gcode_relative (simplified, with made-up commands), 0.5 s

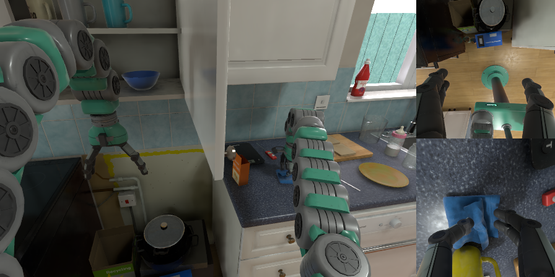R 847 -425 930, 16 -4 -99, 98 -8 16, 28, tips 0 -23 145, 12 22 146, -12 22 147. L 559 214 1161, 0 0 -100, 0 -100 0, 126, tips 0 75 145, 12 -74 147, -12 -74 147. Camera 41 -6 1521, 89 -6 -46, -7 -100 0

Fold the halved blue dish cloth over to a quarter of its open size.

T1 G91 G1 X17.8 Y-1.6 Z2.0 A-1.0 B-3.9 C0.0 S30.5
T1 M100 (middle) 0.0 -1.1 -0.3
